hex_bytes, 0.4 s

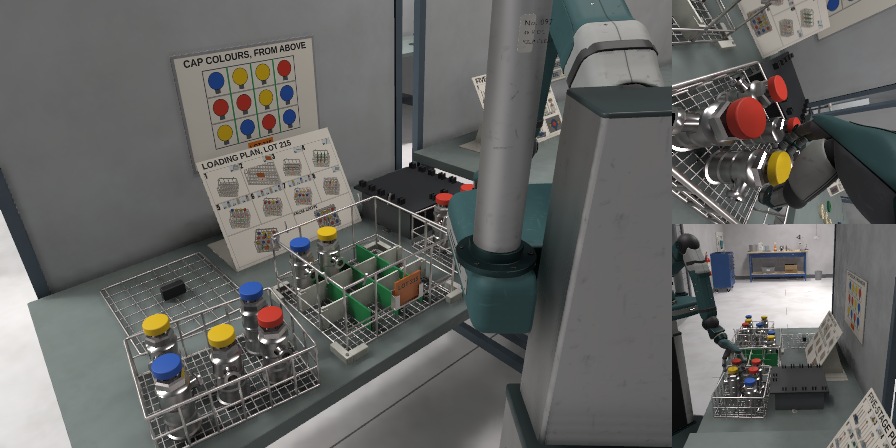R 370 543 1116, 40 89 24, -50 0 86, 59, tips 16 10 124, 24 83 125, 6 84 125. Base. Camera 1443, -3 46 89, 100 6 0

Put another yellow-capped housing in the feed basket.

7F77F88068117EA7D38497F285480080079B8018007A4801800800800
